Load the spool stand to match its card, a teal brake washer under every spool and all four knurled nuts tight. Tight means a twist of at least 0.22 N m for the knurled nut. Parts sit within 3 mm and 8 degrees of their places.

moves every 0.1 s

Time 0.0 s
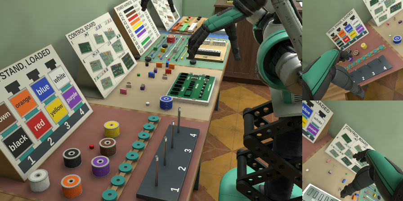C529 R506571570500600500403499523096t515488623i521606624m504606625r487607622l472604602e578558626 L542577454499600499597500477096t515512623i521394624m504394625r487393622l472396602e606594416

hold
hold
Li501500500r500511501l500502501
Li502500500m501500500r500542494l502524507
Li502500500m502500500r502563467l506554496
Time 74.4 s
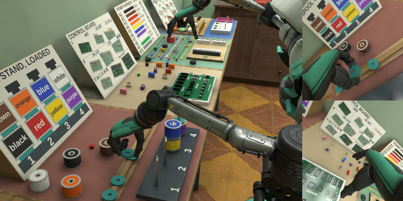C529 R533604591500600500404500529096t515488623i523606624m506606625r490540567l479539560e632586609 L484639435498600499593501463033t516479624i524431625m507431625r490460563l479460556e570595369

L528454502500512500500t500489498m500506498r500500497l500500498
L536463503500512500500t500487497i499506498r500500497l500500498
L543473504500512499500m499506498r500499497l500499498
L545485504500511499500l500499498
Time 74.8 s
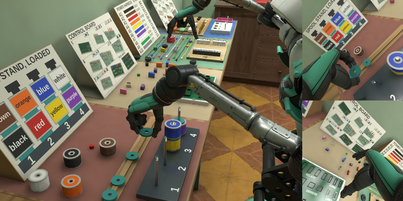C529 R533604591500600500404500529096t515488623i523606624m506606625r490540567l479539560e632586609 L498624436497600499585502447032t515479624i523431625m506432625r490460559l479460554e578593364

L541494503500509499500r500499498l500499498
L525499502500506499500
L509501501
L501501501i500507499r499499499l500499499
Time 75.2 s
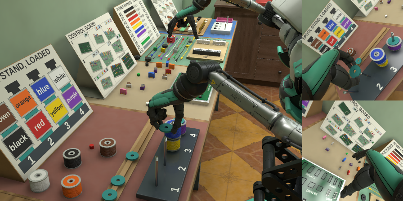C529 R533603591500600500404500529096t515488623i523606624m506606625r490540567l479539560e632586609 L510622437497600499580501440032t515479624i523431625m506432625r490459557l478459552e586593362

hold
L500501500
L500509500r500498499
L499517500
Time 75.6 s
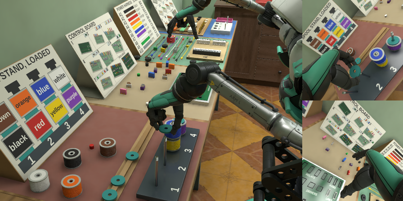C529 R533604591500600500404500529096t515488623i523606624m506606625r490540567l479539560e632586609 L510624437498600499580501440032t515479624i524431625m506432625r490458556l478458551e586593362

L499515500
L500510499
L500505500
L501504500
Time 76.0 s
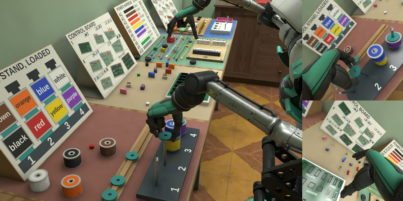C529 R533604591500600500404500529096t515488623i523606624m506606625r490540567l479539560e632586609 L509629437498600499580501440032t515479624i524431625m506432625r490457556l478458551e587593361

L501503500
L500503500
hold
hold
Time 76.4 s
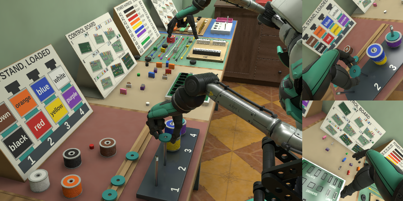C529 R533604591500600500404500529096t515488623i523606624m506606625r490540567l479539560e632586609 L509630437498600499580501440032t515479624i524431625m506432625r490457556l478458551e587594361

hold
L500505500
L500511500
L501522500
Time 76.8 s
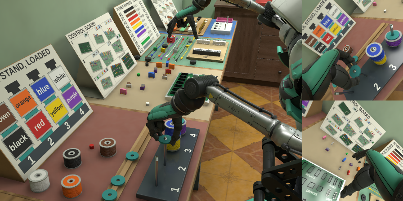C529 R533604591500600500404500529096t515488623i523606624m506606625r490540567l479539560e632586609 L509632437498600499580501440032t515479624i524431625m506432625r490457556l478458551e587594361

L500532500
L500540500
L500540500
L501529500
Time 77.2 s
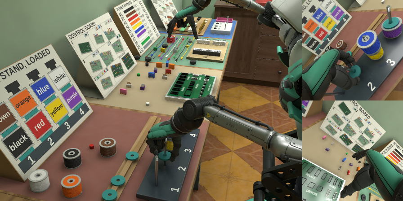C529 R533604591500600500404500529096t515488623i523606624m506606625r490540567l479539560e632586609 L509648437498600499580501440032t515479624i524431625m506432625r490457556l478458551e587594361

L501515500
L501505500
hold
L500501499
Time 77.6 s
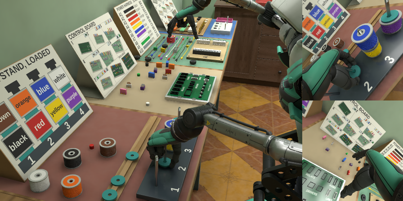C529 R533604591500600500404500529096t515488623i523606624m506606625r490540567l479539560e632586609 L509652437498600499580501440032t515479624i524431625m506432625r490457556l478458551e587594361

hold
Lt501490498i499505499m500505498
L500500500500501500500t500497500i500502500m500502500
L500500500500502500500t500501500i500499500m500499500
L500500500500500500500t500501500i500499500m500498500
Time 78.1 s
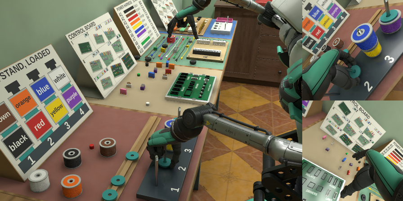C529 R533604591500600500404500529096t515488623i523606624m506606625r490540567l479539560e632586609 L509652437498600499579501438034t515480624i524431626m506431626r490457556l478458551e587594361

Lt500501500i500498500m500498500
L500498500500499500500t500502500i500497500m500498500
L500495499t500505500i500493500m500493500r500501501l500501501
L500485500t500510500i500489500m500488500r500501502l500500503
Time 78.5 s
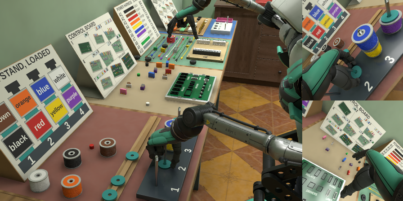C529 R533604591500600500404500529096t515488623i523606624m506606625r490540567l479539560e632586609 L509651437498600498580500440041t514483624i524426626m506427626r490457556l478458551e587594361

L500473500i500489500m500488500r500502506l500501504
L500461500r500501504l501503504
L499453500i499497500r500503504l501502505
L495451498500497500500r500502504
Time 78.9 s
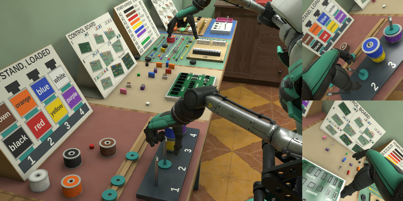C529 R533604591500600500404500529096t515488623i523606624m506606625r490540567l479539560e632586609 L509636437498600498580501440060t514491624i524416626m506415626r490460561l478461556e587593361

L488455494500494500500
L473471487500492499500l500500502
L460488480500491499500r500499501
L454501477500490500500r500499501
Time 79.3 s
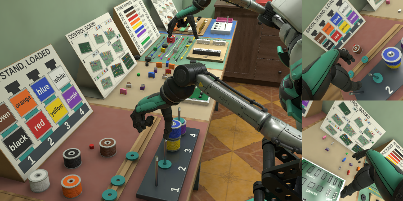C529 R533604591500600500404500529096t515488623i523606624m506606625r490540567l479539560e632586609 L499623432499600498586500449061t514492624i523415626m506415626r490461565l478461560e580593364

L455509477500489500500r500499501
L461522480500489500500
L469535484499489501500
L476539487499490501500
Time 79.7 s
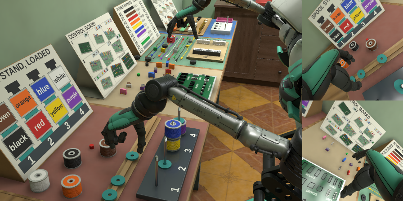C529 R533604591500600500404500529096t515488623i523606624m506606625r490540567l479539560e632586609 L482631424500600498593500463061t514492624i523415626m506415626r490460566l478461560e573595367

L481534489500491501500
L489521493
L497508498
Le501497499
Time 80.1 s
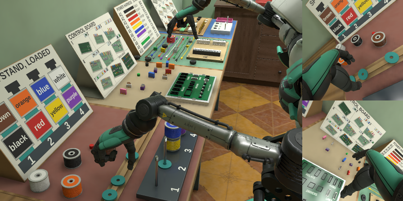C529 R533604591500600500404500529096t515488623i523606624m506606625r490540567l479539560e632586609 L476641421499600499596500470061t514492624i523415626m506415626r490460566l478461560e571597368

hold
hold
hold
L500510500t501497500i500502500m501503500
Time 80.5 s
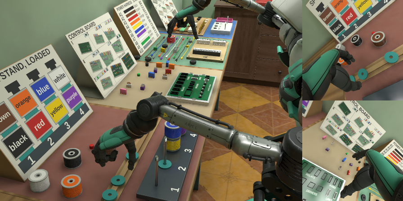C529 R533604591500600500404500529096t515488623i523606624m506606625r490540567l479539560e632586609 L477641421499600498596500470061t514492624i523415626m506415626r490460566l478461560e572596368

L500521500t501495500i500504500m501505500
L500528500i500504500m500505500
L500528500t500496500i500504500m500505500
L501522500t500496500i500505500m500506500
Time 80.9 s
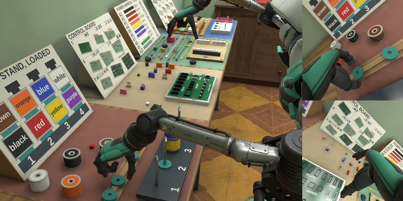C529 R533604591500600500404500529096t515488623i523606624m506606625r490540567l479539560e632586609 L476651421499600498595500470051t515487624i523420626m506421626r490460566l478461560e571598368

L501514500t500496500i500505500m500506500
L501506500t500496500i500506500m500506500
Lt500496500i500506500m500506500
Lt500496500i500506500m500506500
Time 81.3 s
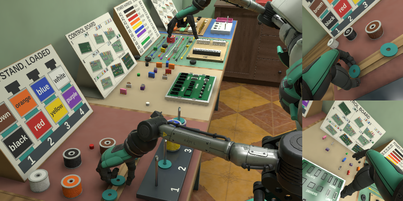C529 R533604591500600500404500529096t515488623i523606624m506606625r490540567l479539560e632586609 L477655421499600499595501470039t515482624i523427626m506429626r490460566l478461560e571598368

L500500500499500500500t500496500i500506500m500506500
Lt499500500i500506500m500501500
L500498500t500499499i500502499m500502499
L500487500t500493499i500502499m500504498l501500499
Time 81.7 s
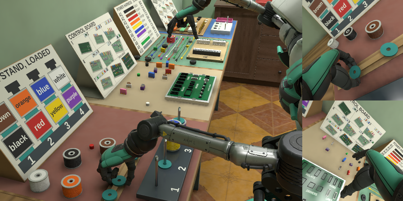C529 R533604591500600500404500529096t515488623i523606624m506606625r490540567l479539560e632586609 L477655421499600498596500470035t515482625i524432626m506432626r490460566l478461560e571598368

L501474500t501487498i500503499m500506498r500500497l501500497
L506461499
L513454498t501489498i499504499r500500497l501500497
L519451496i499505499r500500497l501500497
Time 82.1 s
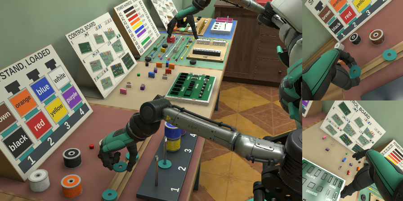C529 R533604591500600500404500529096t515488623i523606624m506606625r490540567l479539560e632586609 L479640420499600498596501470033t515480624i524431625m507432625r490460563l479461557e574596367

L525454495t501488498i499506498m499506498
L533462493t501487498i499507499m499507498r500500497l500500498
L540472492r500500497l500500498
L542484492l500500498e534498487
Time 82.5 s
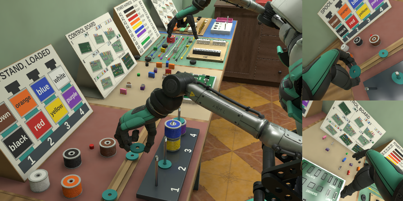C529 R533604591500600500404500529096t515488623i523606624m506606625r490540567l479539560e632586609 L493624417498600498596501471032t516480624i523432626m506433625r490460559l479461554e584593362

L538494493i499507498r500499498l500499498e533500491
L524499496e520502495
hold
Lr499499499l500499499
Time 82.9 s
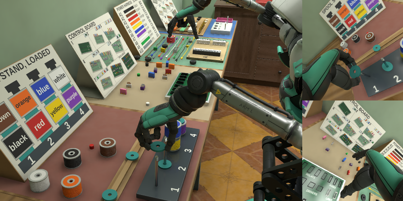C529 R533603591500600500404500529096t515488623i523606624m506606625r490540567l479539560e632586609 L503622415498600498596501471032t516480624i523432625m506433625r490459557l479460552e594593360

hold
hold
Lt500486497r500498499l500499499
L500504499
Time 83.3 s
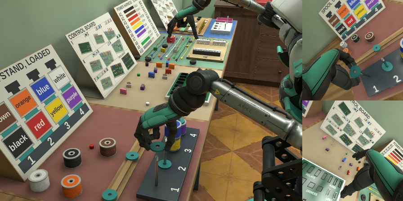C529 R533604591500600500404500529096t515488623i523606624m506606625r490540567l479539560e632586609 L503623416499600498596500471032t515480624i523432625m506433625r490458556l478458551e593593360

L499513499
L499516500
L499512500
L500507500
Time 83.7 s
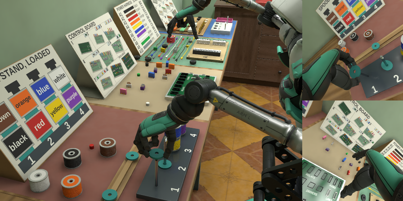C529 R533604591500600500404500529096t515488623i523606624m506606625r490540567l479539560e632586609 L503628415499600498596500470032t515480624i523432625m506433625r490457556l478458550e594593359

L500505500
L500503500
L500503499
hold
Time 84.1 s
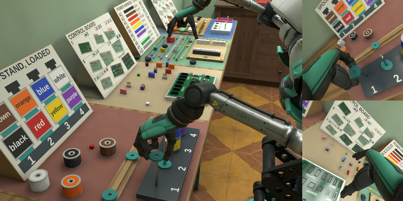C529 R533604591500600500404500529096t515488623i523606624m506606625r490540567l479539560e632586609 L503630415499600498596500470032t515480624i523432625m506433625r490457556l478458550e594593359

L501501500
hold
hold
hold
L500504500
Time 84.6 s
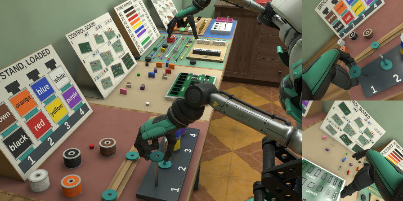C529 R533604591500600500404500529096t515488623i523606624m506606625r490540567l479539560e632586609 L503630415499600498596500470032t515480624i523432625m506433625r490457556l478458550e595593359

L500511500
L500523500
L500533500
L500539499
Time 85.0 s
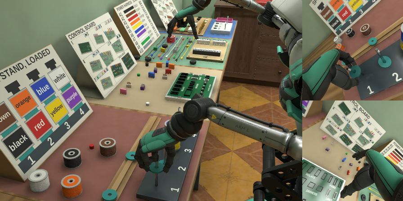C529 R533604591500600500404500529096t515488623i523606624m506606625r490540567l479539560e632586609 L503641415499600498596500470032t515480624i523432625m506433625r490457556l478458550e595593359

L501539500
L501529500
L500515500
L500505500
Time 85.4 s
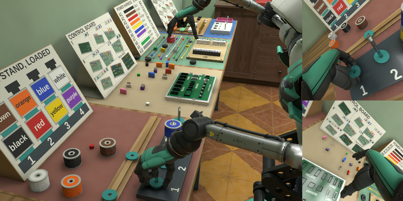C529 R533604591500600500404500529096t515488623i523606624m506606625r490540567l479539560e632586609 L502652415499600498595500470032t515480624i523432625m506433625r490457556l478458550e595593359

hold
hold
hold
L500500499500501500500t500493499i500503499m500503499
Lt501500500i500501500m500501500
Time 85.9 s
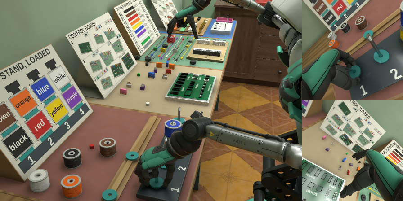C529 R533604591500600500404500529096t515488623i523606624m506606625r490540567l479539560e632586609 L503652415499600498595500469033t515480624i523432625m506432626r490457556l478458550e595593359

Lt500501500i500499500m500499500
L500499500500499500500t500501500i500498500m500498500
L500498500t500501500i500498500m500498500
L500495500t500502500i500497500m500497500
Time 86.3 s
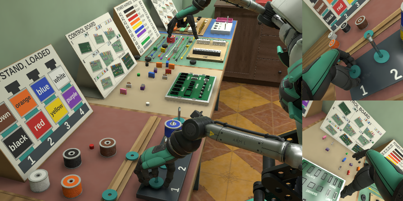C529 R533604591500600500404500529096t515488623i523606624m506606625r490540567l479539560e632586609 L503652415499600497595500470037t516482624i523429625m506430626r490457556l478458550e595593359

L500484500t500507500i500491500m500490500r500501504l500501503
L500472500t500512500i500486500m500485500
L500460500t500515500i500484500m500483500r500502507l501502506
L499452501t500509500r500500504l501501503
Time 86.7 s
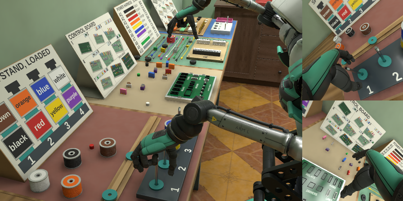C529 R533604591500600500404500529096t515488623i523606624m506606625r490540567l479539560e632586609 L502638415499600498596500470068t515496625i524413626m506413626r490459562l478460555e595592359

L493450504500499500500t500503500r500499503l501502503
L485456507r500500502l501501503
L471473514500499500500
L457491519500498500500
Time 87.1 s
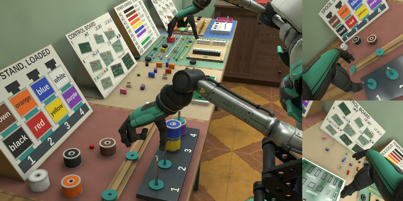C529 R533603591500600500404500529096t515488623i523606624m506606625r490540567l479539560e632586609 L494623420499600498596501472071t515497625i524410626m506410626r490459564l479461559e586593362

L451504522500498500500r500501501l500500501
L451510522500498500500e453503524
L452513522500498501500r500501501e458502526
L452513521500498502500e460502529
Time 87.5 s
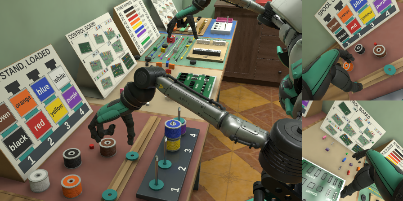C529 R533604591500600500404500529096t515488623i523606624m506606625r490540567l479539560e632586609 L473627429500600498597500475071t515497625i524410626m506410626r490460566l479461559e565594372

L453516521500498501500
L453516521500498501500
L452517520500497501500
L453516520
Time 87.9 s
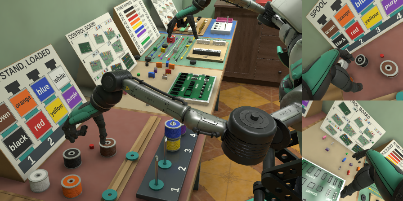C529 R533604591500600500404500529096t515488623i523606624m506606625r490540567l479539560e632586609 L452633438501600499598499478071t515497625i524410626m506410626r490460566l479461559e550596387

L457515519499498502500
L464512516
L479507508
L492503502500499502500
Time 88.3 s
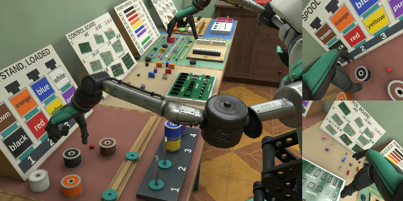C529 R533604591500600500404500529096t515488623i523606624m506606625r490540567l479539560e632586609 L440637444500600498598500479071t515497625i524410626m506410626r490460566l479461559e541598403

hold
hold
hold
hold
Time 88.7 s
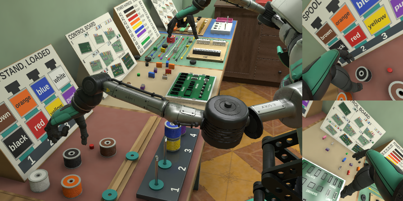C529 R533604591500600500404500529096t515488623i523606624m506606625r490540567l479539560e632586609 L440637444499600498598501479071t515497625i524410626m506410626r490460566l479461559e541598403

hold
L500500500
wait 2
L500511500t500496500i500504500m501505500e500501500
L500522500e500505500
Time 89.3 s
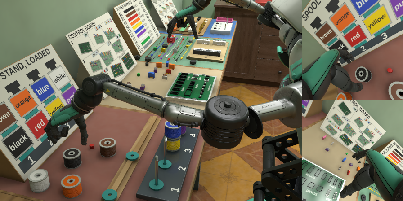C529 R533604591500600500404500529096t515488623i523606624m506606625r490540567l479539560e632586609 L440639444498600498598501479070t515496625i524411626m506411626r490460566l479461559e541598403

L500529500t500496500i500504500m500505500e501509500
L500529500t500496500i500504500m500505500
L501523500t500496500i500504500m500505500
L501515500t499496500i500504500m500506500
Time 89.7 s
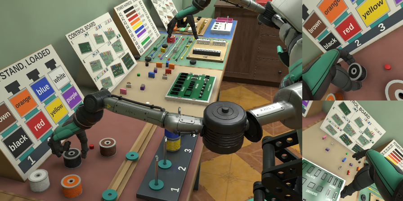C529 R533604591500600500404500529096t515488623i523606624m506606625r490540567l479539560e632586609 L440651444499600498598501479058t516490625i523417626m506418626r490460566l479461559e541602404

L501507500t499496500i500505500m500506500
Lt500496500i500505500m500506500
Lt500496500i500505500m500506500
Lt500496500i500505500m500501499
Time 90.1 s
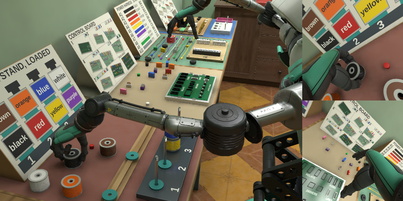C529 R533604591500600500404500529096t515488623i523606624m506606625r490540567l479539560e632586609 L440652444498600498598501479048t515487625i523423626m506424626r490460566l479461559e541603403

Lt500501500i500505500
Lt500499500i500501500m500502499
Lt500494499i500502499m500505499
L500497500t501488499i500504499m500507499r500500497l500499498
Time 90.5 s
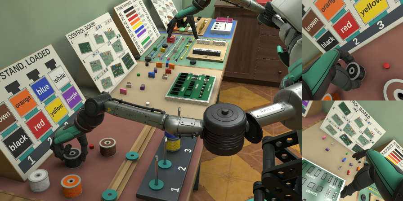C529 R533604591500600500404500529096t515488623i523606624m506606625r490540567l479539560e632586609 L440652444498600498598501479047t515487625i524425626m506425625r490460566l479461559e541603403

L500486500t501485498i499506499m500507499l501500497
L502473499r500500497l501500497
L511465495500501500500t501486498i499507499m500508498r500500497l501499497
L523462490500502500500r500500497l501500497
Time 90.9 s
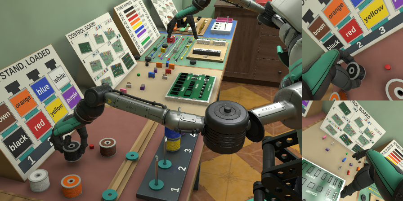C529 R533604591500600500404500529096t515488623i523606624m506606625r490540567l479539560e632586609 L442643443498600498598501479045t515485624i524425625m507425626r490460562l479461556e542600401

L535467484r500500497l500500498
L543475481500502499500r500499497l500500498e527490458
L546480479
L546480479500502499500
